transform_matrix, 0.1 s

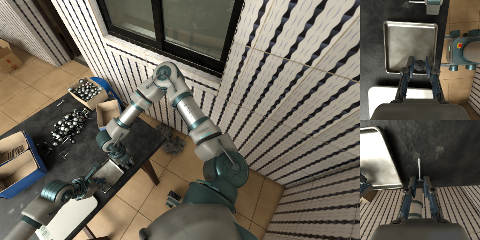R 416 -134 19, -15 2 -99, -15 -99 0, 16. L 449 -9 23, -3 -39 -92, -100 9 0, 26. Base. Camera 86 -59 789, 28 -45 -85, -85 -53 0
right matrix: 0.977 -0.154 -0.145 0.416 -0.153 -0.988 0.018 -0.134 -0.147 0.004 -0.989 0.019; gripper: 0.016
left matrix: -0.079 -0.996 -0.034 0.449 -0.917 0.086 -0.390 -0.009 0.392 0.000 -0.920 0.023; gripper: 0.026
base: 0.000 0.000 0.000

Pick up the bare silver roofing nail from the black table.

right matrix: 0.977 -0.155 -0.144 0.416 -0.154 -0.988 0.018 -0.134 -0.146 0.004 -0.989 0.018; gripper: 0.014
left matrix: -0.080 -0.996 -0.032 0.449 -0.918 0.086 -0.387 -0.009 0.389 -0.002 -0.921 0.021; gripper: 0.024
